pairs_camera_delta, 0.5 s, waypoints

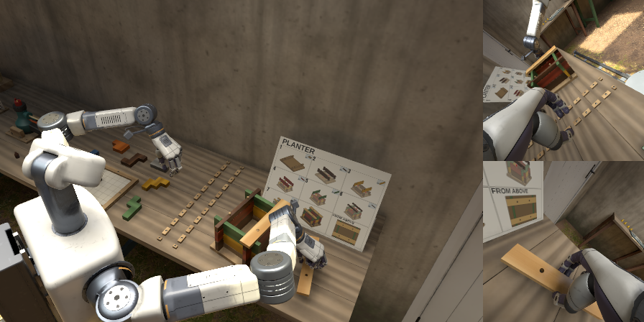R 229 341 1330, -2 77 64, 96 20 -21, 34, tips 15 21 124, 24 71 125, 7 71 125, -10 40 62, -21 39 56. L -269 34 1459, -2 76 64, -79 -41 46, 29, tips 15 -25 124, 24 -68 126, 6 -69 125, -10 -40 66, -21 -39 59. Base. Camera 1994, 2 -77 -64

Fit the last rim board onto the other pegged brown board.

R: position x=-42 y=-106 z=-52 rotation rx=-0.4 ry=+3.0 rz=+2.8 grip=-15 thumb thumb_x=+2 thumb_y=+25 thumb_z=-7 index index_x=-2 index_y=-14 index_z=-3 middle middle_x=-1 middle_y=-11 middle_z=-4 ring ring_x=+0 ring_y=+0 ring_z=-3 little little_x=+0 little_y=+0 little_z=-2 | L: position x=+0 y=+0 z=+0 grip=+1 thumb thumb_x=+0 thumb_y=+0 thumb_z=+0 index index_x=+0 index_y=+0 index_z=+0 middle middle_x=+0 middle_y=-1 middle_z=+0 ring ring_x=+0 ring_y=+0 ring_z=+0 little little_x=+1 little_y=+0 little_z=+0 | base forward=+0 left=+0 turn_left=+0.0
